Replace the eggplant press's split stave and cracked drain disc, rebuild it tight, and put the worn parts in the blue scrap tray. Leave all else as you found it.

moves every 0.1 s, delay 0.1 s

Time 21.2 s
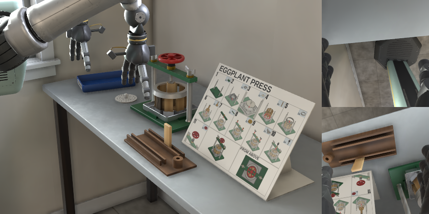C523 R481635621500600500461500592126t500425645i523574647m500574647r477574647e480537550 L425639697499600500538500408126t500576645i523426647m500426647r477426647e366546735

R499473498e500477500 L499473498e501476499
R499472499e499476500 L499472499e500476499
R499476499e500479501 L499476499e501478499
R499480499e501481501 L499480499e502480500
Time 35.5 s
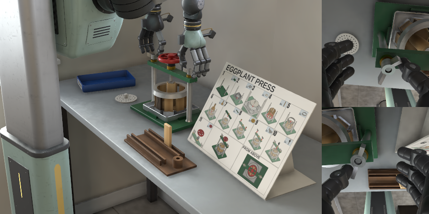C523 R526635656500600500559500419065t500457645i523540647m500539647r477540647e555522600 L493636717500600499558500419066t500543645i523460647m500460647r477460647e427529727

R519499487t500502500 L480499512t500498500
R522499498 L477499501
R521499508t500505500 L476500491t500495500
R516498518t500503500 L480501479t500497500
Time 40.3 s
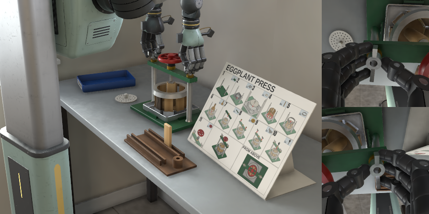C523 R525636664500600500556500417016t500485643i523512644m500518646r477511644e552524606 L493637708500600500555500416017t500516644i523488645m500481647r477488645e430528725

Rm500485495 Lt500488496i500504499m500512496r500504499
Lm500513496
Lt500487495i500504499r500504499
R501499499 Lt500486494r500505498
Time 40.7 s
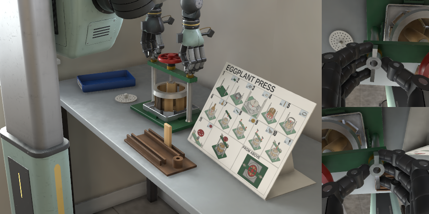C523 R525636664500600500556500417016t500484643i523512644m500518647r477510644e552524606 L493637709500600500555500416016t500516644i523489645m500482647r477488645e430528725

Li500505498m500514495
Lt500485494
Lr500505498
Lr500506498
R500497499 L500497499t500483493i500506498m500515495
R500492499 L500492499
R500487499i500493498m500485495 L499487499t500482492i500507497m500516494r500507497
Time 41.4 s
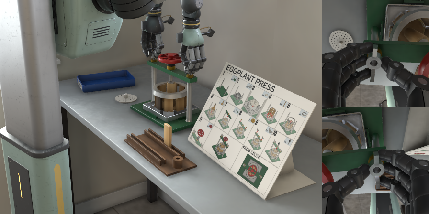C523 R525635664500600500556500417016t500484643i523512644m500518647r477510644e552524606 L493636709500600500555500416016t500515644i523489645m500482647r477489645e430528725

R500484499 L499484499
R499487498 L499487499
R498493498 L499493499
hold
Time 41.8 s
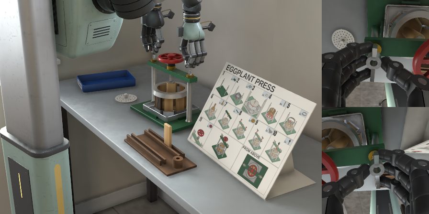C523 R525630664500600500556500417016t500484643i523512645m500518647r477511644e552521604 L493631709500600500555500416016t500515644i523489645m500482647r477489645e428525725

R500499500
hold
R503496500500503500500 L496496497500499500500
R509489502500508500500 L490489495501497500500
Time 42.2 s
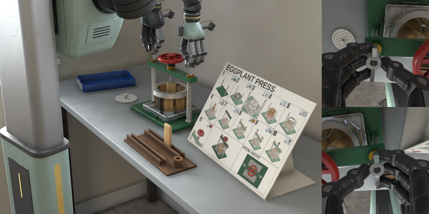C523 R526629664500600500555500416016t500484643i523511645m500518647r477511644e552520604 L493630708500600499555500417016t500515644i523489645m500482647r477489645e428525725

R521488506500514500500 L479488491501494500500
R536496510500522500500e503504498 L465496486500492500500
R545506512500528500500e504512502 L456506483500489500500
R548512515500532499500e504518505 L453512483500487500500
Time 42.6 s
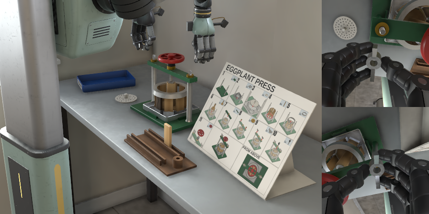C523 R538627668499600500532500405016t500484643i523511645m500518647r477511644e553520602 L482628704500600500563500422016t500515644i523489645m500482647r477489645e421523727

R545518514500533499500e504523508 L455517484500486500500t500483493
R540523512501533499500t500514495i500493497r500494498e503527511 L459524485499485500500
R534530509501534499500e502530512 L465532485499485500500
R527537506500534500500 L471540487500484501500
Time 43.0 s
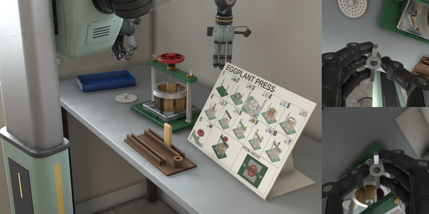C523 R558638674500600500476500403016t500484644i523511645m500518647r477510644e555533606 L462639697501600500580499440016t500515644i523489645m500482647r477489645e407532732

R521540505500533500500t500516494i500492497m500484495r500494498 L478545491500484501500
R516544504501534499500 L484548493500485500500e496544507
R512547503501534499500 L488550495500485500500e500545504
R508549502500533499500 L491551496500485500500e503538501
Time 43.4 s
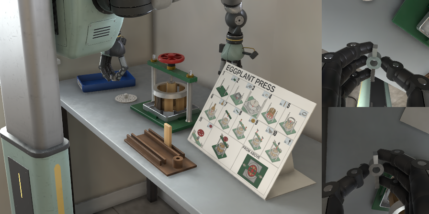C523 R565655676499600500436499423016t500484644i523511645m500517647r477510645e555545610 L455658694500600500591500458016t500515644i523489645m500482647r477489645e406544734

R506550501500531499500 L494550497500487499500e500540499
R504551500501529499500 L496548498500488499500e497542497
R501544499501522499500 L497540499500491500500e499535496
R500531499501514499500 L499528499501495500500e502522497
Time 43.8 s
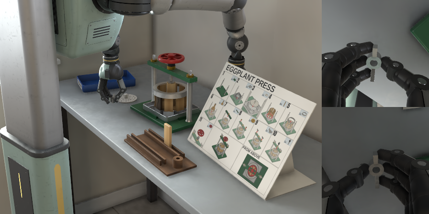C523 R568680677500600500408500462016t500484644i523511645m500517647r477510645e549567616 L452681693499600499597501478016t500515644i523489645m500482647r477489645e407565734

R500520499501507500500 L500518499501498499500e502512498
R500513498 L500512498
R500507499t500508497i500496499m500492498r500497499 L500507498t500492497i500504499m500509498r500504499
R499503499500501499500t500501500i500499500m500499500r500499500 L500503499500501500500t500501500i500501500m500501500r500501500
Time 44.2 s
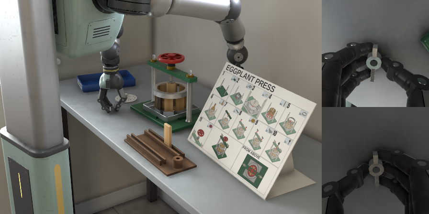C523 R568687677499600500405500468016t500484644i523511645m500518647r477510645e547573617 L452688693500600500598500479016t500516644i523489645m500482647r477489645e408570733

Rt500499500i500501500m500501500r500501500 Li500499500m500499500r500499500
Li500499500
Rt500500499i500501500m500501500r500501500 Lt500500499i500498500m500498500r500498500
Rt500499500i500501500r500502500 Li500498500
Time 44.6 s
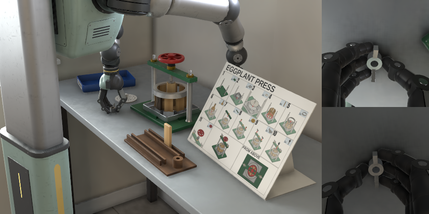C523 R568687678500600500405500469020t500481645i523512645m500519647r477511645e546573618 L452688693500600500598500479019t500518645i523488645m500481646r477488645e408570733

R499499498t500495500i500505500m500505500r500505500 Lt500505500i500494500m500494500r500495500
Rt500490500i500511501m500507499r500511501 Lt500510501i500489501m500490501r500490501
Rt500488500i500514501m500509499r500515501 Lt500514500i500486501m500485500r500486501
Ri500513501m500507499r500513501 Lt500516500i500488501m500484500r500488501
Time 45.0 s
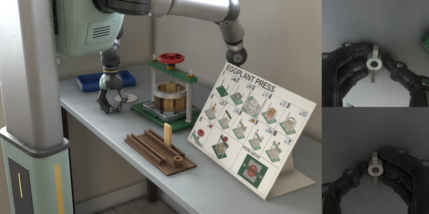C523 R568687677500600500405500469034t500474645i523521646m500525647r477521646e547573618 L452688693500600500598500479033t500525644i523478646m500474646r477478646e408570733

Rr500509501 Lt500514500m500486500r500492500
Lt500508500m500490500r500494500
R499497499 L499498499t500500501i500496501
R499492499 L499493499t500496501m500498501r500495501
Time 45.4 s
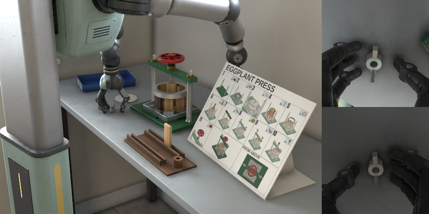C523 R568687677500600500405500469043t500469645i523529646m500530646r477529647e547573618 L452688693500600500598500479057t500536644i523472646m500462646r477472646e408570733

R499484499t500497500i500503500m500503500r500503500 L499485499t500499500i500495500m500504500r500495500
R499477498t500494500i500507500m500506500r500506500 L500478499500499500500i500497500m500506500r500497500
R499468498500499501500t500491500i500510500m500509500r500509500 L502471503500496500500t500501500m500506500r500499500
R497456498500497501500t500489500i500511500m500511500r500511500 L508463511500490500500
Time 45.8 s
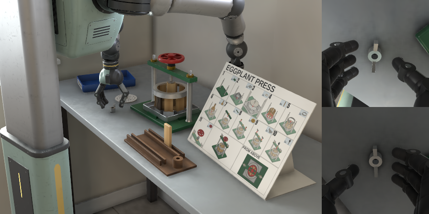C523 R568679677500600500405500469050t500465645i523533646m500533646r477533647e549569616 L452681694500600500598500480053t500535645i523467647m500464646r477467646e406566733

R495448499500496500500t500488500i500511500m500512500r500512500 L514458518500485500500
R492446500500496500500t500488500i500511500m500512500r500512500 L518457524500481500500e499471502
R488446500499496500500t500487500i500512500m500512500r500512500 L520459528500479500500e500474501
R484446501499495501500t500487500i500512500m500511500r500512500 L522461530500478501500
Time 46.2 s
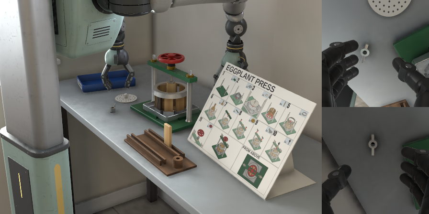C523 R565654678501600500407501462081t500451645i523549647m500549647r477549647e555552610 L460661704501600500600499508050t500535645i523467647m500467646r477467646e403553735

R479447502500495501500t500487500i500512500m500511500r500511500 L522462531500477501500
R474452503500495500500t500487500i500511500m500511500r500511500e495465502 L522463531500478500500
R468456504499494500500t500489500i500509500m500509500r500509500e490463507 L523463530500479500500e509478498
R461461505499494501500e487464509 L522463529500480500500e514472495
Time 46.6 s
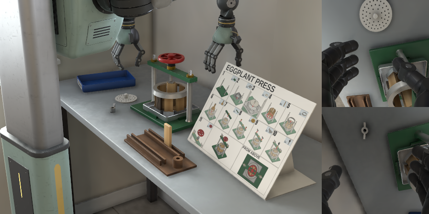C523 R556635679500600501410501456106t500437645i523561647m500561647r477561647e555540608 L469647717500600500593500537050t500535645i523467647m500467646r477467646e403547735

R456467506500495501500t500497500e486471510 L521465528500483500500e515473495
R452474506500495500500e484477513 L517472522500487500500e514476494
R450479506500495500500e481478516 L512480515501492500500e512483495
R448481507500495500500e480482518 L506490507e507492497
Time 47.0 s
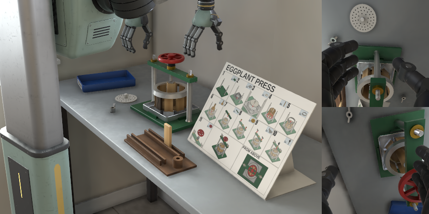C523 R534621683500600500415501448114t500433645i523565647m500565647r477565647e547524613 L478633729500600500581500558050t500535645i523467647m500467646r477467646e409534733

R448484507500495501500e481490519 L501497501500499500500
R450490507500496501500e482496519
R457497506500496500500
R472508503
